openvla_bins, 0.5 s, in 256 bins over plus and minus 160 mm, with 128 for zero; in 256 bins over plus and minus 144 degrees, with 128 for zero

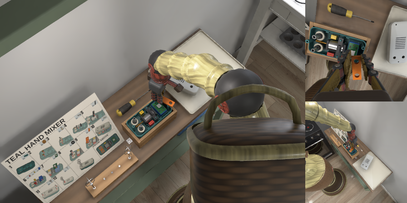R 29 -23 1374, 1 39 92, 50 -80 34, 23. Base. Camera 1439, -1 -41 -91

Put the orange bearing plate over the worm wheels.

56 172 113 128 133 140 36 128 128 128
